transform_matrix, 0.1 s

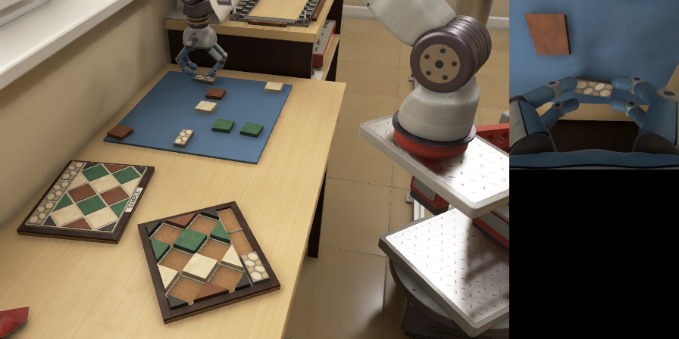R 597 -628 41, -3 -3 -100, 77 -63 -1, 44, tips 18 -30 131, 18 31 131, -18 31 131, -18 -31 132. Base. Camera 1085 645 670, -37 -72 -59, -89 46 0
matrix: 0.633 0.773 -0.034 0.597 0.773 -0.634 -0.027 -0.628 -0.043 -0.009 -0.999 0.041; gripper: 0.044; thumb: 0.018 -0.030 0.131; index: 0.018 0.031 0.131; middle: -0.018 0.031 0.131; ring: -0.018 -0.031 0.132
base: 0.000 0.000 0.000

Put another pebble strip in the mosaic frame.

matrix: 0.435 0.900 -0.032 0.595 0.900 -0.436 -0.023 -0.630 -0.035 -0.019 -0.999 0.040; thumb: 0.018 -0.029 0.132; index: 0.018 0.032 0.131; middle: -0.018 0.032 0.131; ring: -0.018 -0.032 0.132
